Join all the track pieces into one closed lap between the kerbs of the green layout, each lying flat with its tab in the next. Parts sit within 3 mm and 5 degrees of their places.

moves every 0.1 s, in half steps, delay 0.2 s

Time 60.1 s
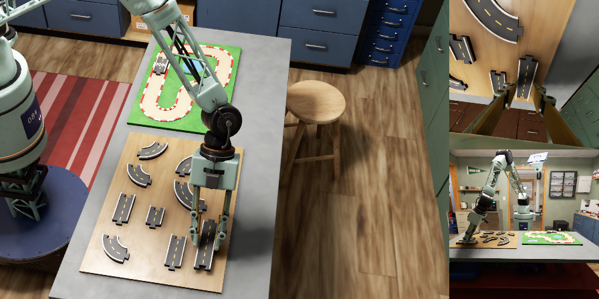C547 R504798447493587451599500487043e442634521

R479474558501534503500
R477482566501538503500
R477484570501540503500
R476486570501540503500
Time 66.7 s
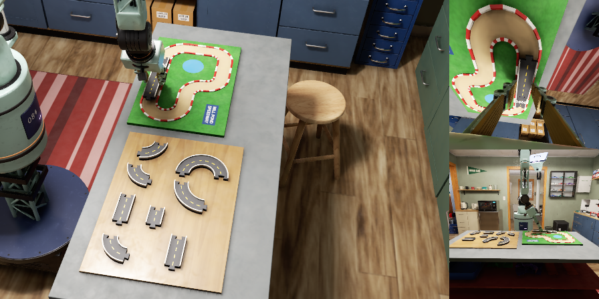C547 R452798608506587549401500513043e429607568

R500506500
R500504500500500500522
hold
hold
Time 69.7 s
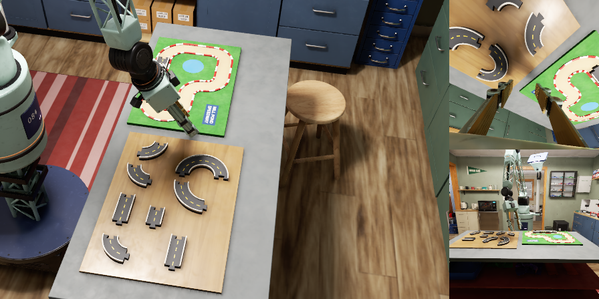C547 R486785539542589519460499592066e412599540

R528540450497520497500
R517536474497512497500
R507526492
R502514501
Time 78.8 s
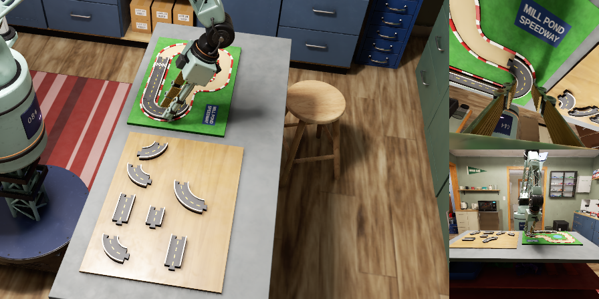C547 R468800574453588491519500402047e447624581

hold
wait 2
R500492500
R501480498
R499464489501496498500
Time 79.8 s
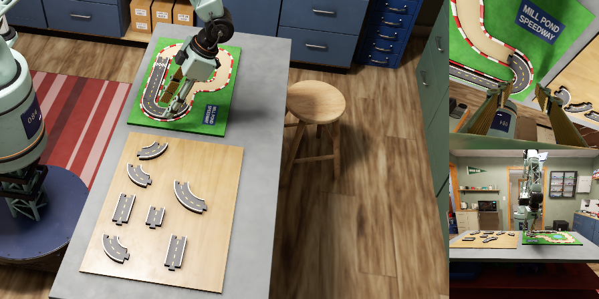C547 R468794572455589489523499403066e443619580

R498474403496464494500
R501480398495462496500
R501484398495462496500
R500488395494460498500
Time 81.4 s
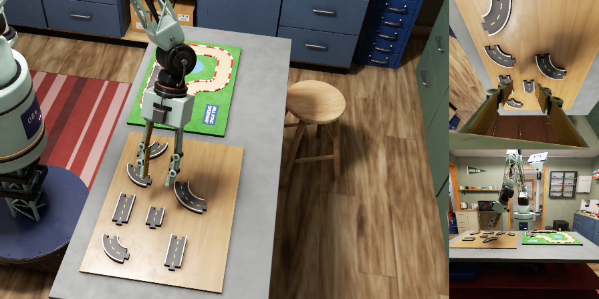C547 R467785487487589456595499469066e424607543

R500540454496484501500
R503536478
R502526492
R502514501
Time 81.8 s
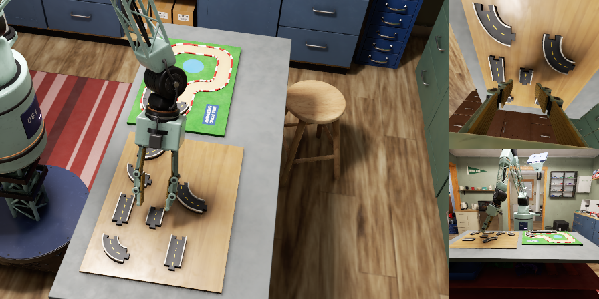C547 R467792471493588454599501486066e425612533

R501506503
hold
hold
hold
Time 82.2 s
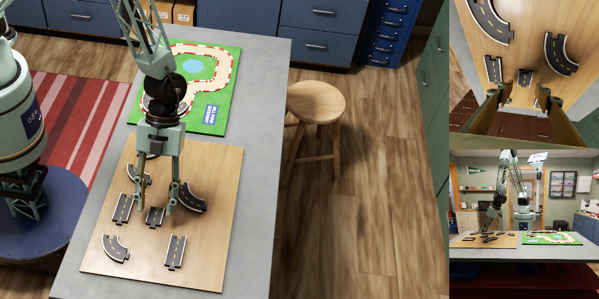C547 R467795471493588452599500487066e428614532

R499510497
R499518497
R498524499
R499522502500500500469
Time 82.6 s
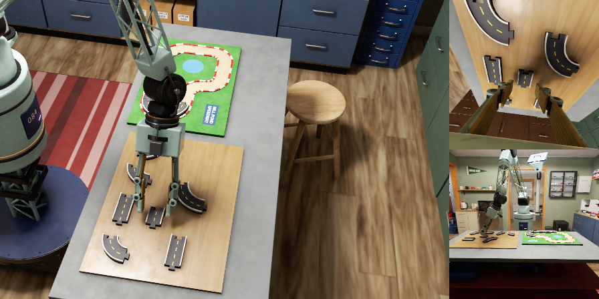C547 R467797470494588452599500487066e428615531

R500518500
R501510498
hold
R500500500
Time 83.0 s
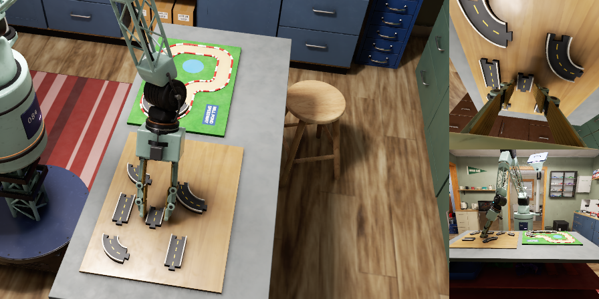C547 R467801470493588452599500487049e431618530

hold
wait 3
R500490500
R499480502
R500468513500508500500
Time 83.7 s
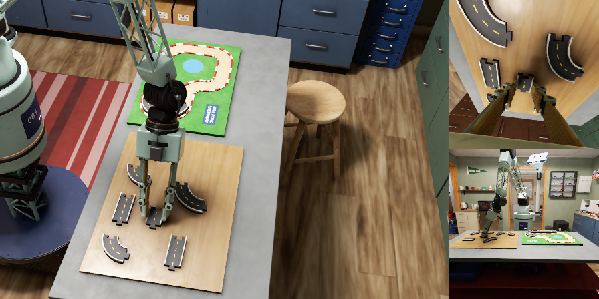C547 R467801470494588452599500487043e431618530

R503466522500518500500
R505468537500528500500
R504476545499534502500
R504482552499536502500
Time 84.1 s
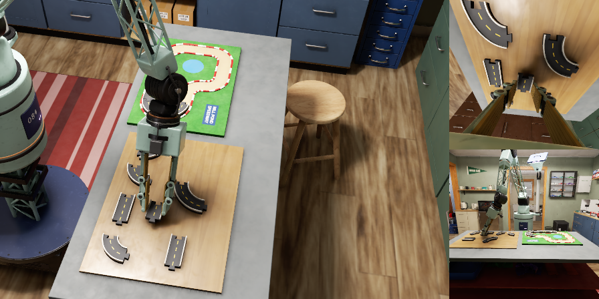C547 R467795473492588453598500482043e428614533

R506486554501538503500
R506488554502540501500
R506488554502540501500
R504490554502540501500
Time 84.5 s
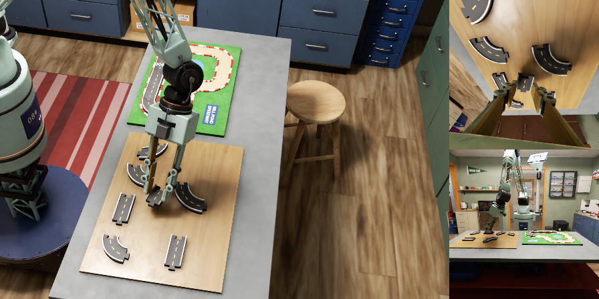C547 R468791483480587456590500457043e431614540

R506492554502540501500
R506494552502540501500
R504494552502540501500
R504494552502540501500
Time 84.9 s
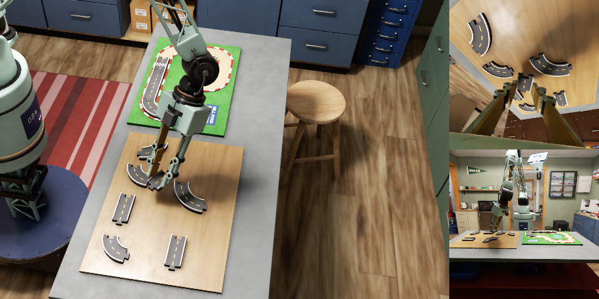C547 R469788494468588464575499433043e434616544

R506494554502540501500
R506494554502540501500
R504496552502540501500
R504496552502540501500
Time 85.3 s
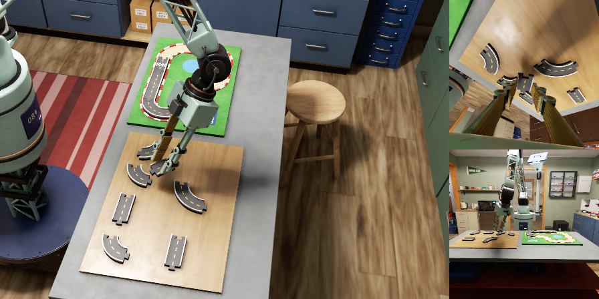C547 R470787506460588474553499415043e437618547

R506496552502540501500
R506496554502540501500
R504498554504540501500
R504498552504540501500
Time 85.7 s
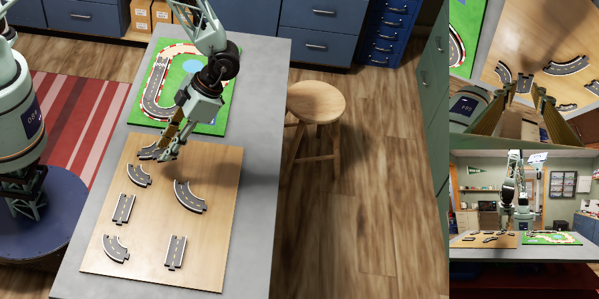C547 R472786517454588486527499404043e439620548

R506498552503542499500
R506498554503542499500
R506496554503540499500
R506498552502540501500
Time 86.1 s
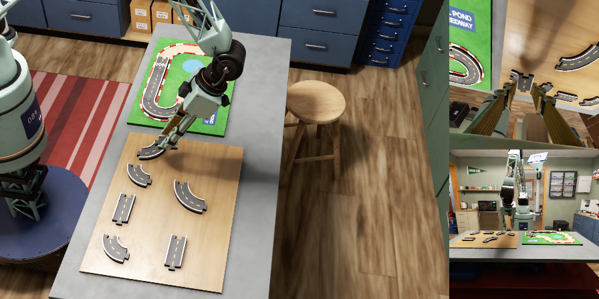C547 R473785528452588500498499400043e440621548

R504498552502540501500
R506500552504542499500
R506498552504542499500
R506500552503540499500
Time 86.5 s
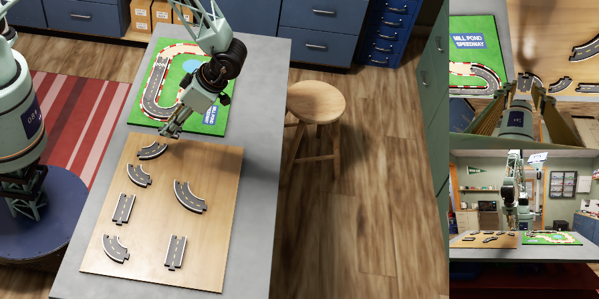C547 R474785540454588513470498405043e440620548

R504500554503540499500
R506500554503540499500
R506500552503542499500
R506502552503542499500
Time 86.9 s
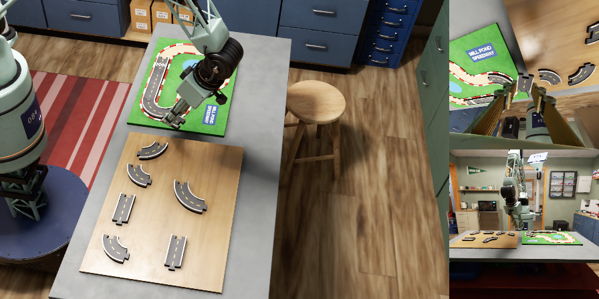C547 R475784551460588526445499417043e438618548

R504502552503540499500
R506502552503540499500
R504502552502540501500
R504504552502540501500
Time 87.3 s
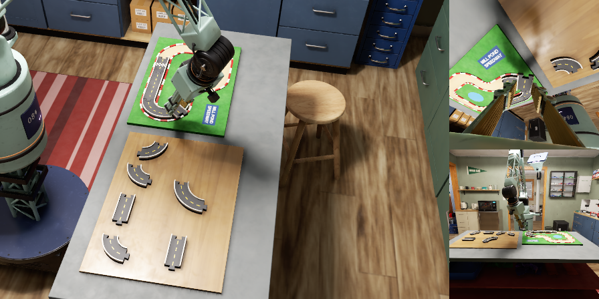C547 R476785562469588537423500436043e435615549

R506504552501540498500
R506506552501540498500
R504506552501540498500
R505508550503540499500
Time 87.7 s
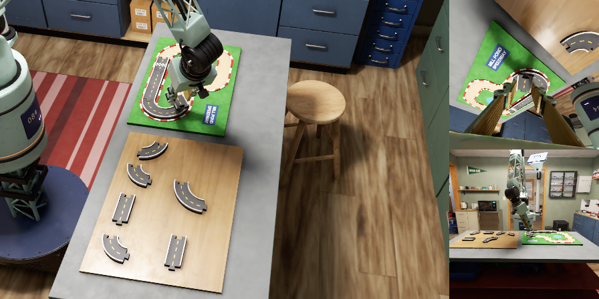C547 R478786574480588544408499460043e432612552

R505508550503540499500
R507512551501540498500
R506518548500538500500
R504526541500530500500
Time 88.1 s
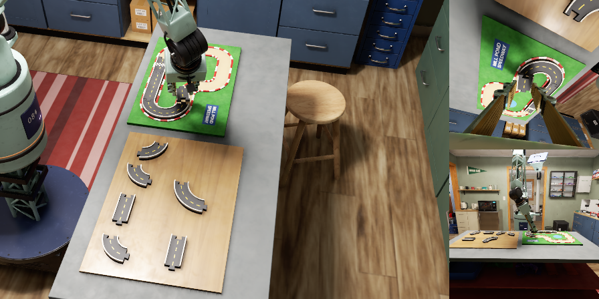C547 R479787585494588548401500488043e429609556

R502532528500522500500
R500532515503512499500
R499526504
R501518498500502500500
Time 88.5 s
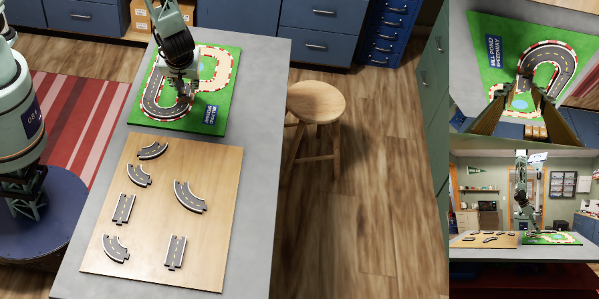C547 R480792594505588547401500511043e431609561

R500510500
R499506502
hold
R500502500
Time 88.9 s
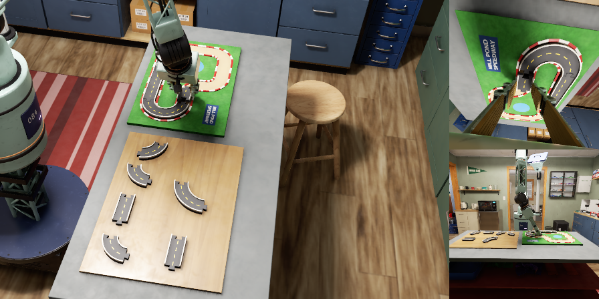C547 R480796594506588548401500513043e434612560

hold
hold
R499502497
R498504493
R498504493
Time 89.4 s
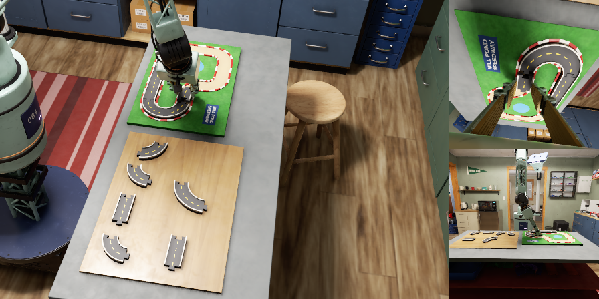C547 R480797594506588548401500513043e434612561

R499504496
R500506500
R500510500
R500510500
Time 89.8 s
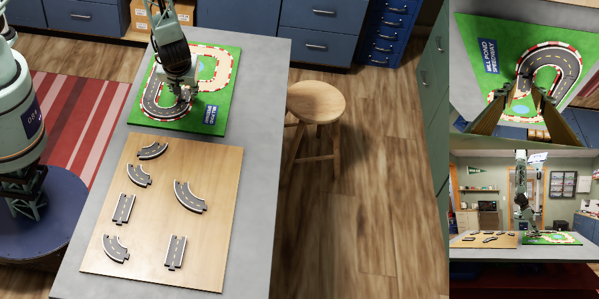C547 R480798593506588548401500513043e434613560

R500510500
R500508500
R500506500
R500504500500500500522
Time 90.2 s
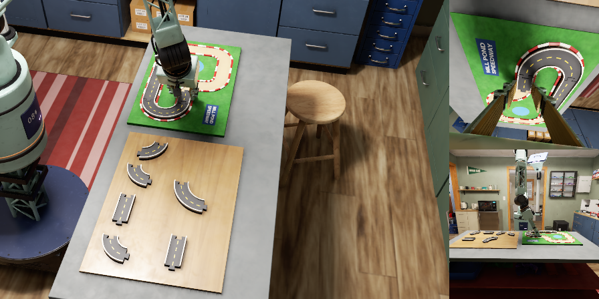C547 R480800593506588548401500513043e436614559

R500504500
hold
hold
hold
hold
